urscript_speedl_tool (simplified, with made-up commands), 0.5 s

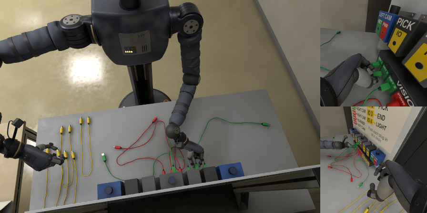R -390 813 164, 32 88 34, 73 0 -68, 14, tips 17 26 106, 18 68 107, 6 43 74, -10 40 66, -22 40 59. L 191 1052 150, 11 67 -74, -99 1 -14, 4, tips 16 -32 124, 16 -58 126, 7 -45 63, -10 -42 56, -22 -42 51. Base. Camera 1108, 1 91 41, 100 -1 0

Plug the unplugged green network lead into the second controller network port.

right: speedl(in_tool([0.000, 0.000, 0.000, 0.00, 0.00, 0.00]), a=5)
right: rq_move(216)
right: set_thumb([0.000, 0.000, 0.000])
right: set_index([0.000, 0.000, 0.000])
right: set_middle([0.000, 0.000, 0.000])
right: set_ring([0.000, 0.000, 0.000])
right: set_little([0.000, 0.000, 0.000])
left: speedl(in_tool([0.014, 0.007, 0.015, 0.01, 0.15, 0.00]), a=5)
left: rq_move(254)
left: set_thumb([0.006, -0.048, -0.026])
left: set_index([0.010, 0.047, -0.030])
left: set_middle([-0.002, 0.000, 0.000])
left: set_ring([0.000, -0.001, 0.001])
left: set_little([0.000, 0.000, 0.000])
set_base([0.000, 0.000, 0.000])
